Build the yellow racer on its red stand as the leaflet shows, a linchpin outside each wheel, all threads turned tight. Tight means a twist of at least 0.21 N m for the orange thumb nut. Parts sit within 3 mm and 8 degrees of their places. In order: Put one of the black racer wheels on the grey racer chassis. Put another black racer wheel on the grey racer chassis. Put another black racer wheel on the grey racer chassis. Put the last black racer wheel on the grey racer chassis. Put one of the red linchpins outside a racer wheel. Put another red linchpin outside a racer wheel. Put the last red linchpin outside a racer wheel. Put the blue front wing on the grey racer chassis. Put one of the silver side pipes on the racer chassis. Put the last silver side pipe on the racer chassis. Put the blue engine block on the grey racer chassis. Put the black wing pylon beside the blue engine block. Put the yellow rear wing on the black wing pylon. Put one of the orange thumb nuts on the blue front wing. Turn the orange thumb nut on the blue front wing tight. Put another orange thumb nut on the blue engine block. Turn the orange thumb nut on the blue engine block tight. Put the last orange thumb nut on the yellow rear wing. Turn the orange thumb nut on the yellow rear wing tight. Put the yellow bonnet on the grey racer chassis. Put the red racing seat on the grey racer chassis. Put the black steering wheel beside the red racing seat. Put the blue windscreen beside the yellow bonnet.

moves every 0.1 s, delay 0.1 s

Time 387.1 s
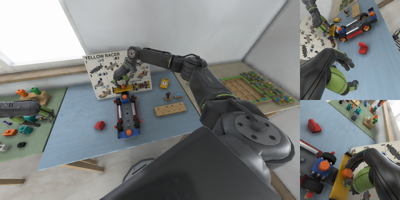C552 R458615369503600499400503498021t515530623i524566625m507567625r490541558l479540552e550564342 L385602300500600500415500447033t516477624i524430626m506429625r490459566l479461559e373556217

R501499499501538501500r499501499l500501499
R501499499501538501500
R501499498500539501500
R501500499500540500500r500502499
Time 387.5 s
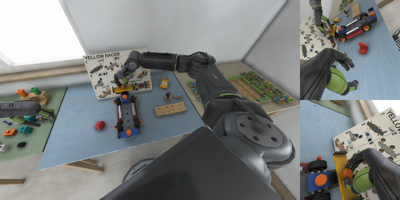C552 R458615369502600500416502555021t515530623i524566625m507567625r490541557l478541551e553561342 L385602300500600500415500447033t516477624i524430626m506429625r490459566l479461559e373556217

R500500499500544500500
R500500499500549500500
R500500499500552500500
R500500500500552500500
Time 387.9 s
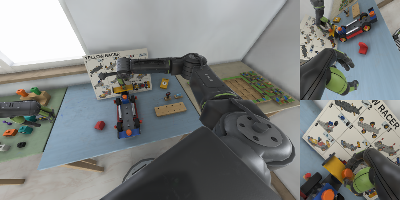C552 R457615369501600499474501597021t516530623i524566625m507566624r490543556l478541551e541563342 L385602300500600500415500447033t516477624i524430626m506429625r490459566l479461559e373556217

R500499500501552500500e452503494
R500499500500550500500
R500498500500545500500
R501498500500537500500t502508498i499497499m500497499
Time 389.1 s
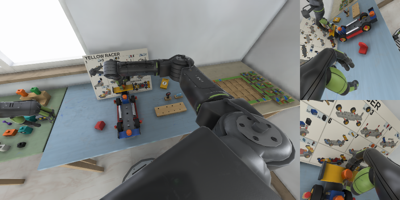C552 R457614369502600500484501599027t515526623i524568625m507569625r490543556l478541551e538562342 L385602300500600499415500447033t516477624i524430626m506429625r490459566l479461559e373556217

R502499499499448501500t500499500r500499501l500499501
R502499500499449501500t500498500i500501500m500501500r500500503l500499504e532492500
R502499500499454501500r500500503
R501498500500459502500r500500502l500500502
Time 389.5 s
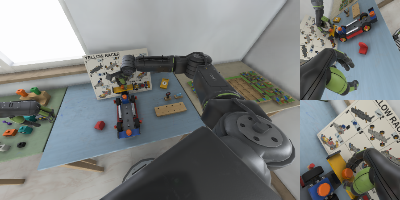C552 R458615369503600500421503561030t515525623i524570625m507570625r490543559l478540554e552560342 L385602300500600500415500447033t516477624i524430626m506429625r490459566l479461559e373556217

R501498500500462502500r500499501l501500501
R501498501499463501500r500499501
R501499501499463500500r500499501
R501499500500461500500r500499501l500499501
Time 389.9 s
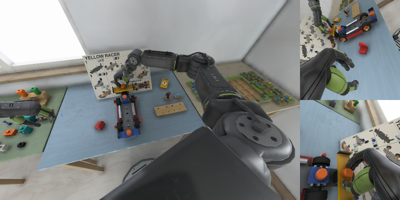C552 R458615369503600499400503507030t515525623i524570625m507570625r490541560l479540555e551563342 L385602300500600500415500447033t516477624i524430626m506429625r490459566l479461559e373556217

R501498500501458500500
R501499500500458500500t500498501i500501501r500499506l500499504
R500499500500459500500t501503500i500499500m500498500r500499504
R501499499500466501500t501508499i500497499m499496499r500501500l501501500
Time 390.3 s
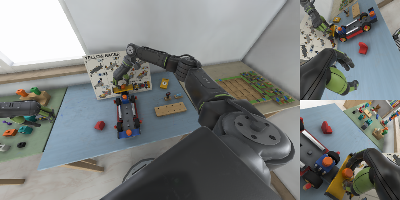C552 R458615369502600499415502447031t515524624i524570625m507570625r490540565l478539559e536565341 L385602300500600499415500447033t516477624i524430626m506429625r490459566l479461559e373556216

R501498499500481501500t501513497i499494498m499493498r500500497l501501497
Rt501511497i499494499r500500497
Rt500506499i500496500m500496499r500500497l500500498
R502498499501505499500t500504499i500497500r500500497l500500498
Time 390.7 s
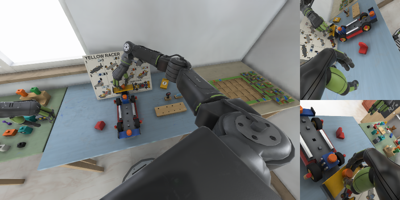C552 R458615369501600499426500433022t516531623i523567625m506567624r490540561l479540556e530565340 L385602300500600500415500447033t516477624i524430626m506429625r490459566l479461559e373556216

R502499500501519499500l500501498
R502499500500533500500t500506499i499496499m500495499r500501497l500501498e537502504
R502499499500541501500t501507499i499495499l500501498
R502499499500543501500t501509498m500494498l500501498
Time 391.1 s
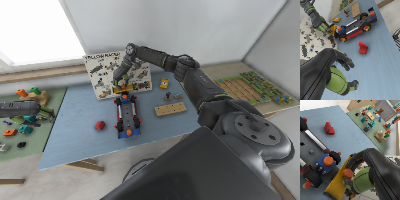C552 R458615369503600500404502471022t515530623i523567625m506567625r490541558l478541553e544565342 L385602300500600500415500447033t516477624i524430626m506429625r490459566l479461559e373556216

R501500499500541501500t501510497i499494499m500493498r499501498l500501498
R501500499500539501500
R501500499500538501500r500501499
R501500499500538500500
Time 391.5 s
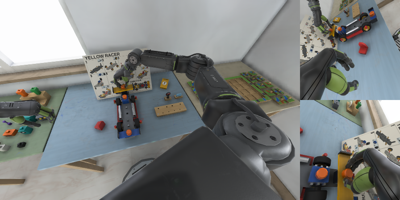C552 R458615369502600500405502531021t515531623i523567625m506567625r490542556l478542551e553562342 L385602300500600500415500447033t516477624i524430626m506429625r490459566l479461559e373556217

R501500499500538500500m500494498r500501500
R501500499500540500500
R501500499500546499500
R500501500500550499500
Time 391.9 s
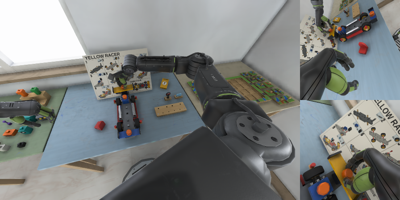C552 R458615369502600499442502581021t515531623i523567625m506567625r490543556l478542551e549562342 L385602300500600500415500447033t516477624i524430626m506429625r490459566l479461559e373556217

R500500500501552500500e460503499
R501500500501552500500
R501499501500552500500
R501499501500550500500e453504490
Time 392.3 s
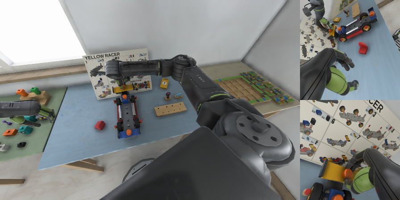C552 R457614369501600499517500599021t515530623i523566625m506566625r490543556l478542551e531564341 L385602300500600500415500447033t516477624i524430626m506429625r490459566l479461559e373556217

R501499500500544500500
R501499500500533500500
R501499500500517500500t502507498i500498499m500497499
hold
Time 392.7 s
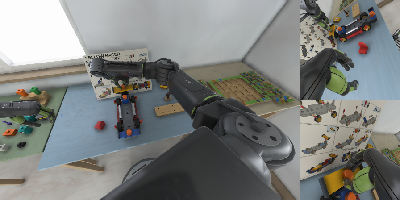C552 R457615368501600499562500579022t514529623i523565625m506566625r490543556l478542551e518565337 L385602300500600499415500447033t516477624i524430626m506429625r490459566l479461559e373556217

Rt503507499i500499500
hold
Rt501505499m500498499
Rt500501500i500499500m500499500
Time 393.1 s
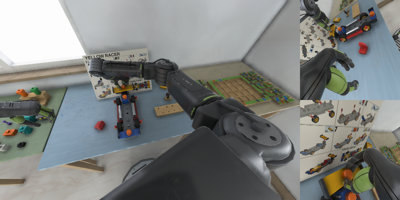C552 R457615368501600499562500579022t515529624i524566625m506566625r490543556l478542551e517565337 L385602300500600500415500447033t516477624i524430626m506429625r490459566l479461559e373556217

R502499500500493500500t499499500i500500499m500501500
R502499500500478500500t500497500i500503500m500503500
R502500499500462500500e533494511
R503500499500451500500i500501500
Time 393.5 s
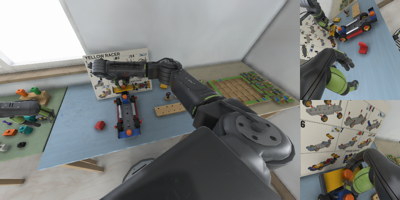C552 R457615369501600500534500594028t515526624i524568625m506569625r490543556l478542551e526564340 L385602300500600500415500447033t516477624i524430626m506429625r490459566l479461559e373556217

R503499499499446500500t500499500m500501500r500499501l500499501
R502499499499444500500t500498500i500501500m500501500r500498504l500500503e546494506
R501499499500445500500m500501500l500499504
R501499499500450501500i500502500r500499507
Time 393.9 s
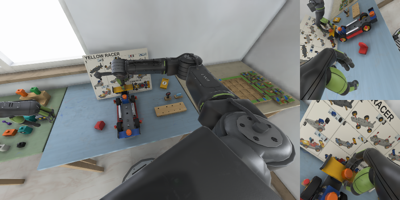C552 R458614369503600500453502588030t515524624i524569625m506570625r490541559l478541554e545561342 L385602300500600500415500447033t516477624i524430626m506429625r490459566l479461559e373556217

R502498499499454501500t500502500i500498500m500497500r500499507l501498506e526494499
R502498500499458501500t501503500i500499500m500499500r500500505
R501498501499461502500t501507499i499497500m500497499r500500499l501499501
R501499501500473502500t501509498i499495499m500496498r500500497l501500497
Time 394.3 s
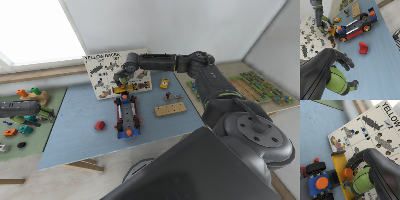C552 R458615369503600500409503541026t515528624i524569625m506569625r490540565l479539559e553561342 L385603300500600500415500447033t516477624i524430626m506429625r490459566l479461559e373556217

R500498500500488501500t501510498i499495499m500495499r500500497
Ri500495499m500496499r500500497l501500498
Rt500509498i500493499m500495499r500500497l500500498
R501498499500509501500t500510498l500500498
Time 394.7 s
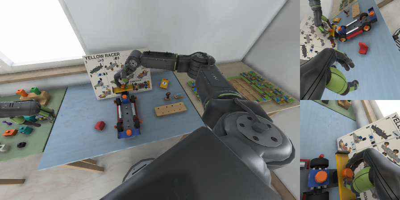C552 R458615369502600500405502531022t516531623i524567625m506567624r490540561l479539555e553561342 L385603300500600499415500447033t516477624i524430626m506429625r490459566l479461559e373556216

R501499498500522500500i499493498m500494498r500500497l500500498e499493501
R501500498500533499500t501509498i499494499m500495499l500501498
R500500498500539500500t502506498i499495499m500496499r500501497l500501498
R500499499501540500500t503509498i499494499m500494499
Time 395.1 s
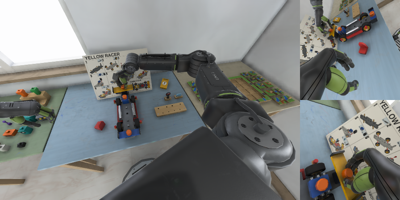C552 R458615369502600499428502570021t514530624i524567625m506567625r490540558l479540552e551559342 L385602300500600500415500447033t516477624i524430626m506429625r490459566l479461559e373556217

R500500499501536500500t503510497m499493498l500501499
R501500499500526500500t503511497i499493498r499501499l500501499
R501499499500513500500t504512497i499494498
Rr500502499
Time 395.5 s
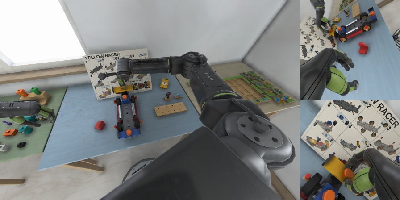C552 R458615369501600500460501592021t513530624i524566625m506566625r490541557l478541551e545561342 L385603300500600500415500447033t516477624i524430626m506429625r490459566l479461559e373556217

hold
hold
R501499500500499500500t506518494i498490497m500491496
R501500501t506524491i498487496m500488495
Rt507532485i497483494m500484493
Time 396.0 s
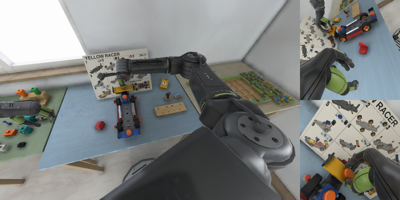C552 R457615369501600500459501591020t514531624i524566625m506565624r490543556l478541551e545561342 L385603300500600500415500447033t516477624i524430626m506429625r490459566l479461559e373556217

R501499500500502500500t507533484i497483494
R501499500500510500500t508534484i497482494m499483493
R500499500500520500500i497481494e484498500
R500499500500527500500
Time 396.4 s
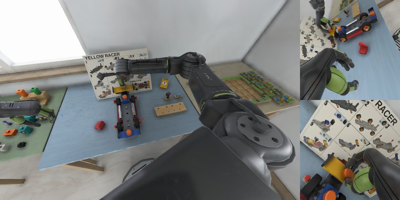C552 R457615369501600499469501595019t514532623i524566625m505564624r490543556l478541551e541561342 L385602300500600500415500447033t516477624i524430626m506429625r490459566l479461559e373557217

R501499500500531500500m501484493
R501499501500533500500
R500499501500534500500
R500499500501534500500
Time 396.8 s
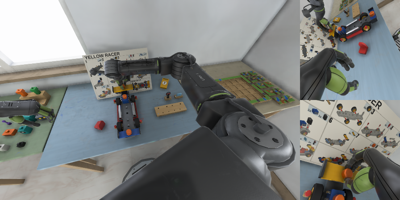C552 R457614369501600499515501599019t512531623i525564625m507565625r490543556l478541551e529562341 L385602300500600500415500447033t516477624i524430626m506429625r490459566l479461559e373556217

R501499500501533500500t512535484e468502491
R501499500500530500500
R501498500500525500500t516535484m498482492
R502498500500514500500t518535483i496485494
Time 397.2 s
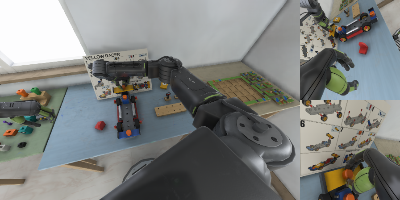C552 R457616368501600499557500582018t507532623i525563625m508566625r490543556l478541551e518564337 L385603300500600500415500447033t516477624i524430626m506429625r490459566l479461559e373557217

R502498499500505500500
Rt520535483m498481491
hold
Rt515528490i498488496m498485494
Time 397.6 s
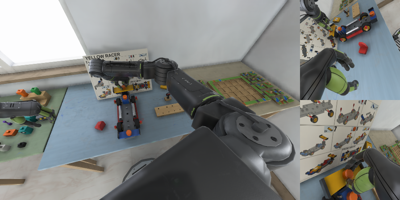C552 R457615368501600500564500577019t510531623i524563625m507566625r490543556l478541551e517564337 L385603300500600499415500447033t516477624i524430626m506429625r490459566l479461559e373557216

R502498500t504510498i499496499m499495499
R502497500t498499500i500501500m500501500
Rt498498499i500503500m501503500
Rt499495499i500505500m501505500
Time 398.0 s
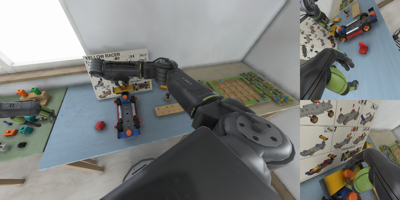C552 R457615368501600499564500577023t509529624i524565625m507567626r490543556l478541551e517564337 L385603300500600500415500447033t516477624i524430626m506429625r490459566l479461559e373557216

Rt503492500i499508500m500507500r500498503l501498503
Rt505494501i500505500m499502500r500498506l500498505
Rt505497501i500502500r500499504
Rt503500501r500500502
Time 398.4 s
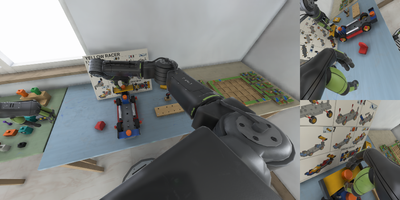C552 R457615368501600499564500577036t512521624i524572625m507573625r490541560l478539555e517564337 L385603300500600500415500447033t516477624i524430626m506429625r490459566l479461559e373557217

Rt502501500r500500502l501500502
hold
Rr500500502
Rr500500502l500500502
R501497499
R501486499r500500502l500500502e499485502
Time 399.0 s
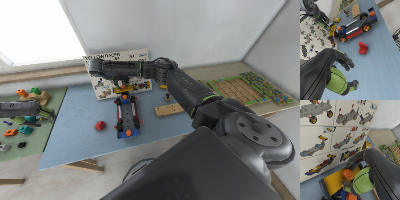C552 R457615368501600499564500577034t514522624i524572625m507571625r490541564l479539558e517564337 L385603300500600500415500447033t516477624i524430626m506429625r490459566l479461559e373557217

R503474500500499500500t500499500m500501500e501471504
R509465503500496500500r500499501e509462506
R517463508500490500500t501497500i500503500m500503500e522459507 Le501502501
R533476516499478500500e547472512
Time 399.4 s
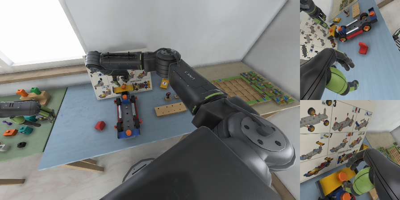C552 R459603370501600500560500580036t514522624i524572625m507572625r490540566l479539560e522548340 L385603300500600500415500447033t516477624i524430626m506429625r490459566l479461559e373557217

R547492523499467500500t500496500i500505500m500504500e571489512
R555501528499462500500e582499506
R557507529499460500500t500495500i500505500m500505500e585504496
R556507530500459501500i500503500e582507487
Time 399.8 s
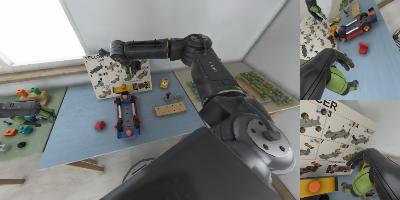C552 R479600381501600499514501599045t515517624i524577625m507577625r490540566l479539560e557545342 L385603300500600500415500447033t516477624i524430626m506429625r490459566l479461559e373557217

R554508529500459501500t500495500i500504500m500505500e572511481
R549506526500463501500i500503500e553506481
R543506524500469501500e537502483
R539505523501472501500t500496500i500503500m500503500
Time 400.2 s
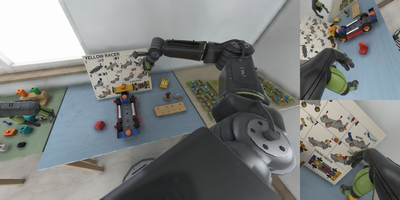C552 R502604393502600498457502590055t515512624i524581625m507582625r490540566l479539560e581548334 L385602300500600500415500447033t516477624i524430626m506429625r490459566l479461559e372557217

R538505522501473500500i500503500
R537505521501474500500
R536507520501474500500t500497500i500503500m500503500
R536510521501474500500m500502500
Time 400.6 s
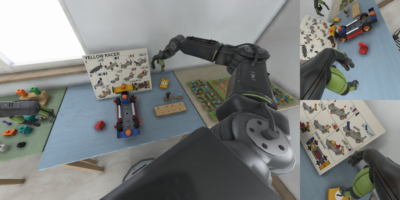C552 R519606403502600498424502565061t515509624i524584625m507585625r490540566l479539560e586551331 L385602300500600500415500447033t516477624i524430626m506429625r490459566l479461559e373557217

R535513521501474499500i500502500m500502500
R528521516501478500500
R520529511501484500500
R512532505501491499500
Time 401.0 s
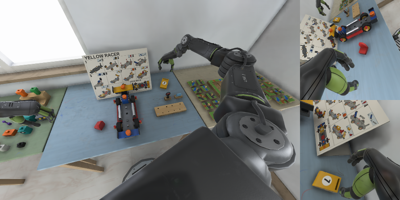C552 R532615410501600498406501535065t515507624i524587625m507587625r490540566l479539560e577558335 L385602300500600499415500447033t516477624i524430626m506429625r490459566l479461559e373557217

R504530501
R501519499
R500506499
hold
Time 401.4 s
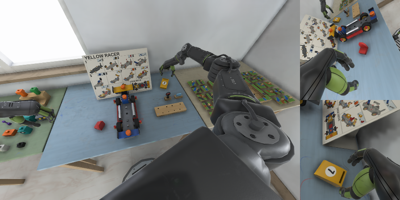C552 R534626411501600499405502530065t515507624i524587625m507587625r490540566l479539560e574563336 L385602300500600499415500447033t516477624i524430626m506429625r490459566l479461559e373557216

hold
hold
hold
R500498498
R499498498
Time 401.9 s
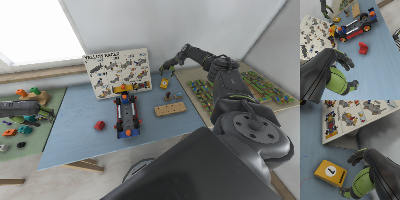C552 R534626411502600499405502530065t515507624i524587625m507587625r490540566l479539560e574563336 L385602300500600499415500447033t516477624i524430626m506429625r490459566l479461559e373557217

R499498498
hold
hold
R498508497
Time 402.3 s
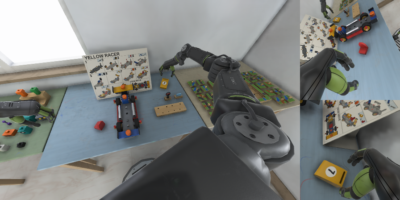C552 R534626411502600499405502530065t515507624i524587625m507587625r490540566l479539560e575563336 L385602300500600499415500447033t516477624i524430626m506429625r490459566l479461559e373557217

R496519495501499501500
R496524495
R498523497
R499519498
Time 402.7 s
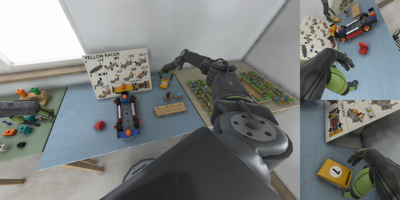C552 R533636410501600500404501529065t515507624i524587625m507587625r490540566l479539560e573567336 L385602300500600499415500447033t516477624i524430626m506429625r490459566l479461559e373557217

R499514499
R500506499
hold
hold
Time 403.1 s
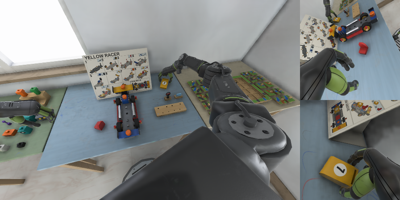C552 R532640410501600500404501529065t515507624i524587625m507587625r490540566l479539560e571570336 L385602300500600499415500447033t516477624i524430626m506429625r490459566l479461559e373557217

Rt500506500i500494500m500494500
R500499499i500489500m500489500
Rt500506500i500495500m500495500
Rt500505500i500495500m500495500
Rt501507500m500497499
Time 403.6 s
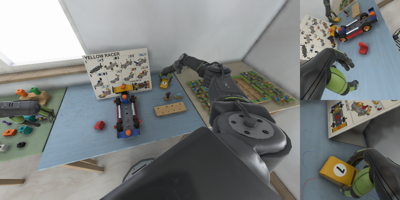C552 R532640410501600500404501529051t515513624i524579625m507579626r490540566l479539560e571570336 L385602300500600499415500447033t516477624i524430626m506429625r490459566l479461559e373557217

Rt502521497i499489498m499489497r500501498l500500498
Rt503535492i498483497m499483495r500500497
Rt503536491i498482497m499483495l501500497
Ri498482497m500483495r500500497
Rt502532493i499483497m500484496r500500497l501501497
Rt502527494i499486498m500486497r500500497
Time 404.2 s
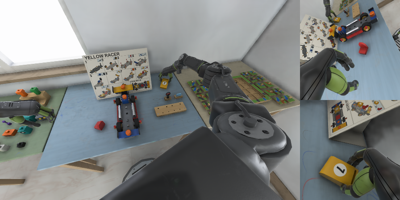C552 R533640410501600500404501529048t515514624i524578625m506577625r491540562l479539556e571570336 L385602300500600499415500447033t516477624i524430626m506429625r490459566l479461559e373557217

Rt501523495i499488498m499488497r500500497l500500498
Rt501519497i499490499m499491498r499500497l500500498
R500496498t501515498i499492499m500493498l500500498
R498485496t501513498i499493499r500501498l500501498
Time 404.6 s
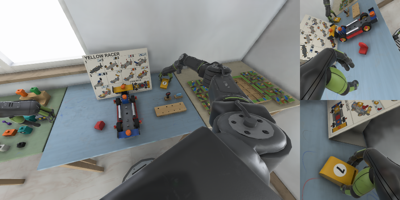C552 R532640410501600500404501529049t515514624i524578626m506577625r490540558l479540553e572570336 L385602300500600499415500447033t516477624i524430626m506429625r490459566l479461559e373557217

R495474491500499500500m500494499
R486473477500496500500t501516498i499492499m500492499l500501499
R475479462500494501500t501521497i499490498m500490498r499502499l500501499e527484490
R468484453499493501500t501522497
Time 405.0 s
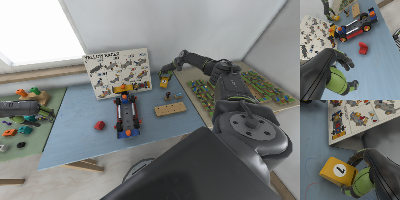C552 R528631403501600500403501525049t515513624i524577625m507577626r490541557l478541552e582563332 L385602300500600499415500447033t516477624i524430626m506429625r490459566l479461559e372557216

R464486449499492500500t501521497
R462488447500491500500
R463488446499491501500
R463488445499491500500
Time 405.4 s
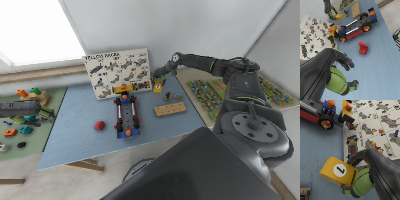C552 R512626381501600501401501513049t514514624i524577625m507577626r490542556l478542551e588560329 L385603300500600499415500447033t516477624i524430626m506429625r490459566l479461559e373557217

R463488445499491500500e497493503
R463489446499491500500
R463489447499491500500t502520497i499490499
R463489446499491500500
